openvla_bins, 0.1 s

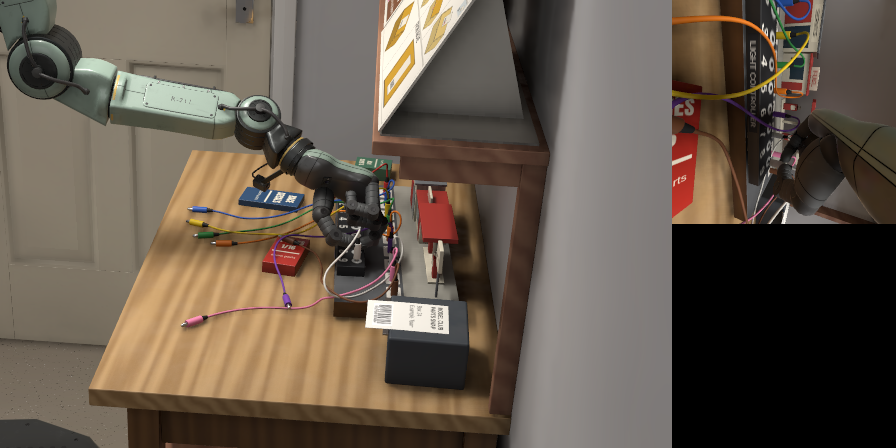R 38 36 1746, 22 87 -43, 95 -10 30, 0, tips 21 42 129, 25 65 132, 8 54 76, -13 52 68. Camera 866, 5 -90 -44

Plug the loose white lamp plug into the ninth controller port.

127 130 129 128 128 128 0 128 128 128 128 128 128 128 128 128 128 128 128
